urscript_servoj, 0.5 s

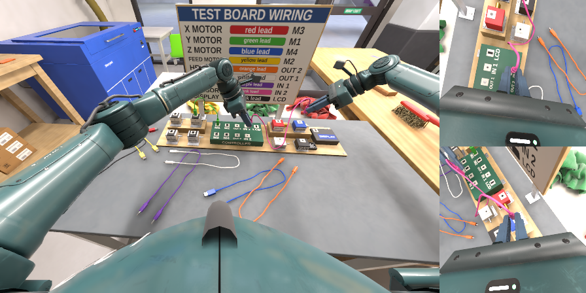R joints 89 50 -92 50 130 -74 -72, 615 -350 139, 24 60 -76, 92 -40 -2, 11. L joints 80 -1 -72 49 94 -75 -49, 564 -108 114, -4 -51 -86, -100 9 -1, 11. Torso joints 419. Base. Head 0 47. Camera 109 0 466, 68 0 -73, 0 -100 0
servoj([1.5545, 0.8746, -1.6018, 0.8731, 2.2642, -1.2930, -1.2622]) # right
rq_move(230) # right
servoj([1.3953, -0.0148, -1.2653, 0.8579, 1.6336, -1.3166, -0.8614]) # left
rq_move(231) # left
set_torso([0.419])
set_base([0.000, 0.000, 0.0000])
set_head([-0.0010, 0.8198])

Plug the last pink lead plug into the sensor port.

servoj([1.4851, 0.8624, -1.5865, 0.8455, 2.3073, -1.2477, -1.3166]) # right
rq_move(255) # right
servoj([1.3650, -0.0106, -1.3090, 0.8380, 1.6593, -1.2554, -0.8971]) # left
rq_move(255) # left
set_base([0.000, 0.000, 0.0001])
set_head([0.0013, 0.8196])
